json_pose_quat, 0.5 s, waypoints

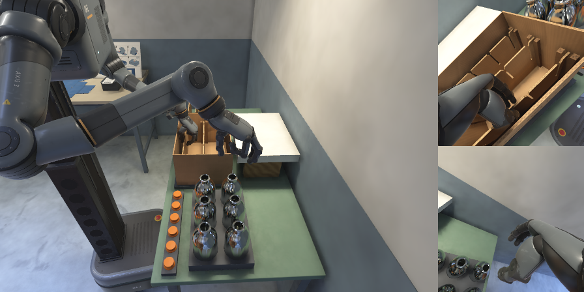R 478 -403 446, -1 0 -100, 90 -44 0, 62, tips 17 8 123, 27 86 125, 6 86 124, -13 40 67. L 369 90 145, -33 7 -94, -89 30 34, 14, tips 17 -31 123, 25 -62 124, 6 -62 124, -13 -40 66. Base. Camera 333 -850 832, 17 77 -61, 98 -21 1
{"right": {"position": [0.478, -0.403, 0.446], "rotation": [0.000, 0.847, 0.531, -0.004], "gripper": 0.062, "thumb": [0.017, 0.008, 0.123], "index": [0.027, 0.086, 0.125], "middle": [0.006, 0.086, 0.124], "ring": [-0.013, 0.040, 0.067]}, "left": {"position": [0.369, 0.090, 0.145], "rotation": [0.114, 0.578, -0.798, -0.129], "gripper": 0.014, "thumb": [0.017, -0.031, 0.123], "index": [0.025, -0.062, 0.124], "middle": [0.006, -0.062, 0.124], "ring": [-0.013, -0.040, 0.066]}, "base": [0.000, 0.000, 0.000]}

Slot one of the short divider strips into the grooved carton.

{"left": {"position": [0.382, 0.110, 0.220], "rotation": [0.091, 0.585, -0.799, -0.104], "gripper": 0.022, "thumb": [0.017, -0.028, 0.123], "index": [0.025, -0.066, 0.124], "middle": [0.006, -0.066, 0.124], "ring": [-0.013, -0.040, 0.067]}}
